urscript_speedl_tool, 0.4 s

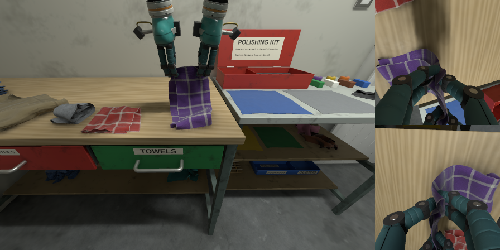R 47 94 470, -12 95 28, 14 29 -95, 0, tips 0 -8 143, 12 5 144, -12 5 145. L -49 93 465, 10 96 28, 12 -29 95, 0, tips 0 5 147, 12 -4 147, -12 -5 148. Base. Head 0 33. Camera 1056, 0 54 84, 100 0 0

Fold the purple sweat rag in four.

speedl(in_tool([0.005, -0.008, 0.026, 0.00, 0.00, 0.00]), a=5) # right
rq_move(255) # right
set_thumb([0.000, 0.000, 0.000]) # right
set_index([0.000, 0.000, 0.000]) # right
set_middle([0.000, 0.000, 0.000]) # right
speedl(in_tool([0.004, 0.009, 0.024, 0.00, 0.00, 0.00]), a=5) # left
rq_move(255) # left
set_thumb([0.000, 0.000, 0.000]) # left
set_index([0.000, 0.000, 0.000]) # left
set_middle([0.000, 0.000, 0.000]) # left
set_base([0.000, 0.000, 0.000])
set_head([0.00, 0.00])
